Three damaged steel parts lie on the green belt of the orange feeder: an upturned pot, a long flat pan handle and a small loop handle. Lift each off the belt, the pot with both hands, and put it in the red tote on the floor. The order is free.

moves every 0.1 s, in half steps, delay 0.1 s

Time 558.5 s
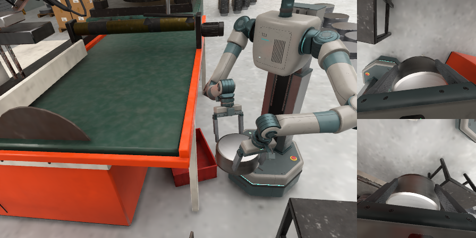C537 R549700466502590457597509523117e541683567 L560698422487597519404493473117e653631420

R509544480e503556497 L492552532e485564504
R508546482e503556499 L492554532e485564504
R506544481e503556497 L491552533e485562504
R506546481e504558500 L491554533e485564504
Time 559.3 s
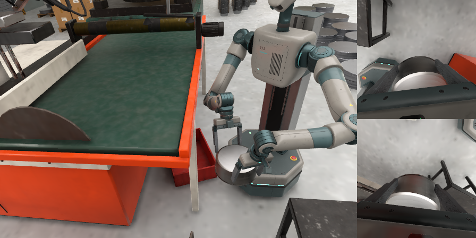C537 R549718466502590457597509523117e541702567 L560717422487597519404493473117e653650420

R509544480e503556497 L492552532e485562504
R509546480e505556498 L492552532e485564504
R509544480e505556498 L492552532e485562504
R507542479e503554497 L492550532e485562504
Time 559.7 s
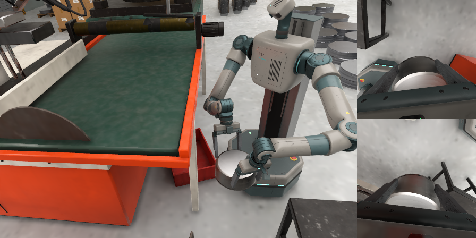C537 R549728466502590457597509523117e541713567 L560727422487597519404493473117e653661420

R507542479e503556497 L492552532e485562504
R507544479e503556497 L492554532e485564504
R509544480e503556497 L492552532e485562504
R509544480e503556497 L492552532e485562504
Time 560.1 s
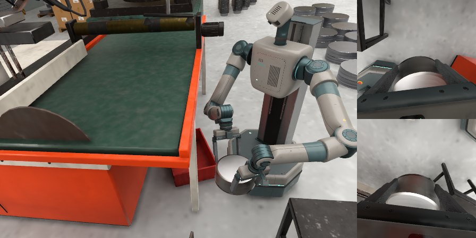C537 R549736466502590457597509523117e541720567 L560735422487597519404493473117e653668420

R509546480e504558500 L492552532e485564504
R509546480e504558500 L492552532e485564504
R507544479e503556497 L492552532e485562504
R507546479e503556499 L492554532e485564504
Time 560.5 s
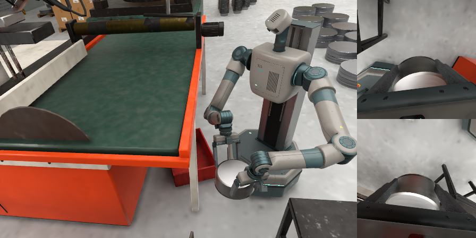C537 R549746466502590457597509523117e541729567 L560744422487597519404493473117e653677420

R507544479e503556499 L492554532e485564504
R509544480e504556500 L492554532e485564504
R509540480e505554498 L492550532e485560504
R509540480e505554498 L492548532e485560504
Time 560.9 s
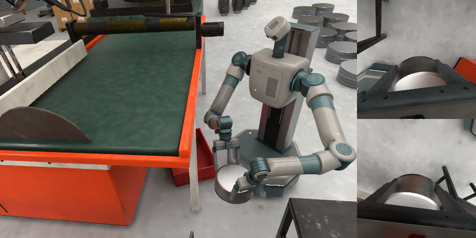C537 R549755466502590457597509523117e541738567 L560753422487597519404493473117e653687420

R507540479e503554497 L492548532e485560504
R507540479e503554497 L492546532e485560504
R507534479e502552495 L492540532e486556502
R507526479e502544495 L492532532e486550502
